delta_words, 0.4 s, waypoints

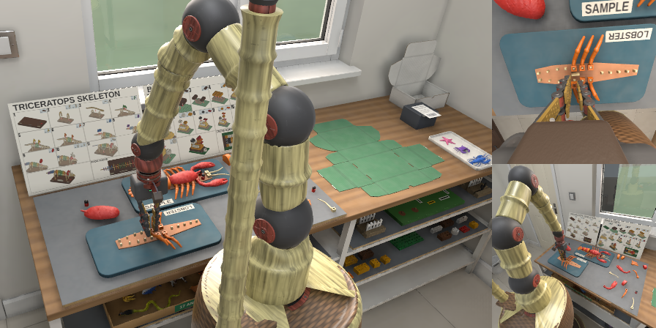R -192 922 1012, 0 100 0, 89 0 46, 12. Base. Camera 1000, 5 56 83, 100 -9 0

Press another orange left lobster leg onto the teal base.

R down 8 tipaway 0 close 12 B500500500
